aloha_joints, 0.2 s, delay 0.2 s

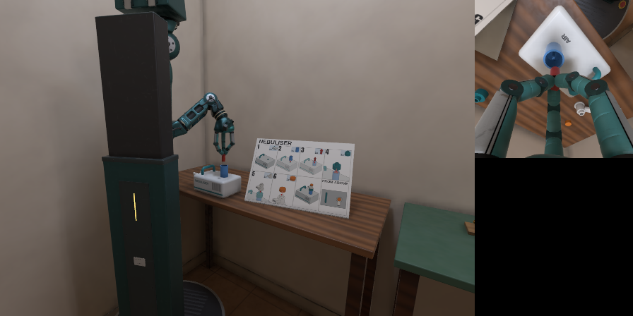R joints 46 -10 139 -32 -101 -140, 206 -214 204, 0 0 -100, 18 98 0, 4, tips 0 -7 151, 8 5 151, -12 7 152. Torso joints 826. Base. Camera -851 -507 392, 96 21 -20, 21 -98 1
[0.809, -0.179, 2.424, -0.555, -1.757, -2.438, 0.03, 0.000, -0.007, 0.151, 0.008, 0.005, 0.151, -0.012, 0.007, 0.152, 0.826, 0.000, 0.000, 0.000]

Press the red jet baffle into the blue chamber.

[0.846, -0.192, 2.425, -0.549, -1.734, -2.447, 0.14, -0.002, 0.013, 0.138, -0.019, -0.006, 0.132, 0.018, -0.011, 0.128, 0.826, 0.000, 0.000, 0.000]
